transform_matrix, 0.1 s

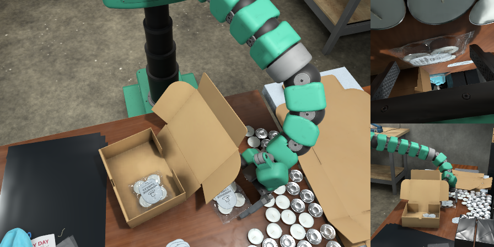R 773 33 23, 18 -70 -69, 97 24 0, 110. Camera 970 -144 736, -52 14 -84, 26 97 0
matrix: -0.166 0.970 0.176 0.773 0.672 0.241 -0.700 0.033 -0.722 0.002 -0.692 0.023; gripper: 0.110

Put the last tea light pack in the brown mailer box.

matrix: -0.166 0.970 0.180 0.774 0.673 0.245 -0.698 0.031 -0.721 0.006 -0.693 0.018
